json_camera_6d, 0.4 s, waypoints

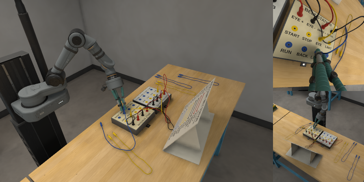R -86 112 1191, 32 95 6, 37 -7 -92, 14. Base. Camera 832, -5 -83 -56
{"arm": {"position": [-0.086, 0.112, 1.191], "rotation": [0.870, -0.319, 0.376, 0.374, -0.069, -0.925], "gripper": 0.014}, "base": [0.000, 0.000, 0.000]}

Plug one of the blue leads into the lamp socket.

{"arm": {"position": [-0.087, 0.121, 1.200], "rotation": [0.869, -0.322, 0.376, 0.371, -0.081, -0.925], "gripper": 0.000}, "base": [0.000, 0.000, 0.000]}
